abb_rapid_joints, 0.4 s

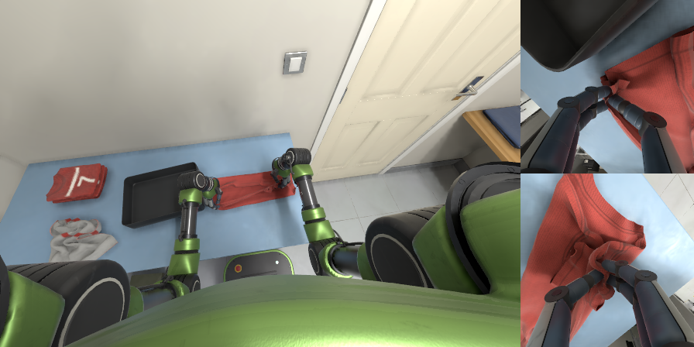R joints -3 -1 102 -157 80 -35, 460 -157 877, -21 -1 -98, -75 -65 17, 0, tips 0 -12 144, 12 1 145, -12 1 146. L joints -5 -7 104 20 -79 153, 409 152 854, -30 0 -95, 79 -56 -25, 0, tips 0 10 145, 12 -3 147, -12 -4 146. Torso joints 716. Base. Head -8 62. Camera 97 -9 1703, 46 -7 -88, -14 -99 0
T_ROB_R: MoveAbsJ [-3.1,-1.2,101.7,-156.7,79.7,-34.5], vmax, fine, tool0;
T_ROB_R: g_MoveTo 0.0;
T_ROB_R: Set_thumb [0.0,-11.7,143.7];
T_ROB_R: Set_index [11.5,0.9,145.0];
T_ROB_R: Set_middle [-11.5,1.4,146.5];
T_ROB_L: MoveAbsJ [-4.9,-6.5,103.5,20.0,-78.6,153.1], vmax, fine, tool0;
T_ROB_L: g_MoveTo 0.0;
T_ROB_L: Set_thumb [0.0,10.0,144.9];
T_ROB_L: Set_index [11.5,-3.5,147.1];
T_ROB_L: Set_middle [-11.5,-3.6,146.1];
Set_torso [716.2];
Set_base [0.0,0.0,0.0];
Set_head [-8.1,62.0];

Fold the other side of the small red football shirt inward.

T_ROB_R: MoveAbsJ [-3.0,-0.6,96.9,-156.2,75.8,-36.3], vmax, fine, tool0;
T_ROB_R: Set_thumb [0.0,14.2,128.8];
T_ROB_R: Set_index [11.5,-18.1,133.3];
T_ROB_R: Set_middle [-11.5,-21.9,132.2];
T_ROB_L: MoveAbsJ [-4.6,-5.9,101.5,20.7,-77.9,152.0], vmax, fine, tool0;
T_ROB_L: Set_thumb [0.0,-19.2,126.8];
T_ROB_L: Set_index [11.5,21.7,132.0];
T_ROB_L: Set_middle [-11.5,18.9,133.3];
Set_base [0.1,-0.2,0.0];
